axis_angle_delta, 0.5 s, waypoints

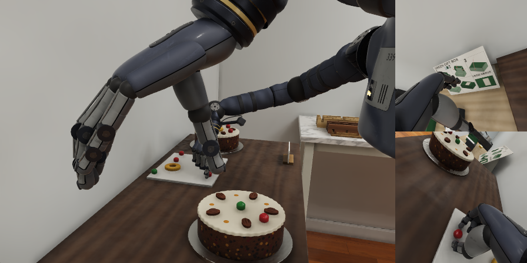R 503 -327 25, 0 0 -100, 17 99 0, 16, tips 15 25 125, 15 68 126, 6 44 74, -10 40 66, -21 39 60. L 458 405 330, 0 0 -100, -95 -31 0, 96, tips 15 12 123, 21 -106 124, 4 -106 125, -13 -107 122, -28 -104 102. Base. Camera 371 680 440, 16 -95 -26, -98 -17 1

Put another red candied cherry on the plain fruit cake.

right position: 0.0 0.0 0.0; gripper: 0.0; thumb: 0.0 1.0 0.0; index: 0.0 -1.0 0.0; middle: 0.0 0.0 0.0; ring: 0.0 0.0 -0.1; little: 0.0 0.0 0.0
left position: 0.0 0.0 0.0
